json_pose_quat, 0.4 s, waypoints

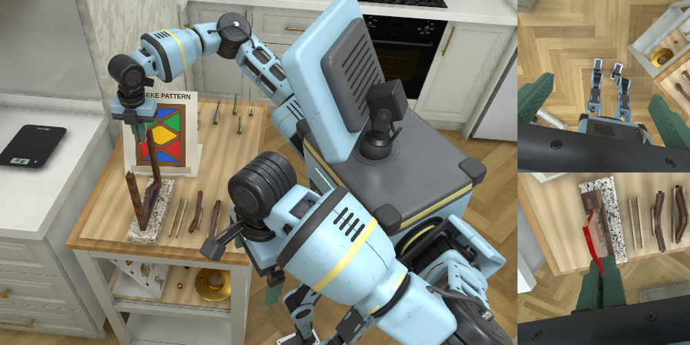R 467 -459 1171, 1 1 -100, -86 51 0, 3. L 401 141 1324, 1 -1 -100, 0 -100 1, 110. Base. Camera 578 457 1919, -34 -62 -71, -90 44 4
{"right": {"position": [0.467, -0.459, 1.171], "rotation": [0.006, -0.493, 0.870, 0.001], "gripper": 0.003}, "left": {"position": [0.401, 0.141, 1.324], "rotation": [0.003, 1.000, 0.001, 0.005], "gripper": 0.110}, "base": [0.000, 0.000, 0.000]}

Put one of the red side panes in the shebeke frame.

{"right": {"position": [0.468, -0.460, 1.037], "rotation": [0.005, -0.493, 0.870, 0.001], "gripper": 0.000}, "left": {"position": [0.402, 0.141, 1.324]}}
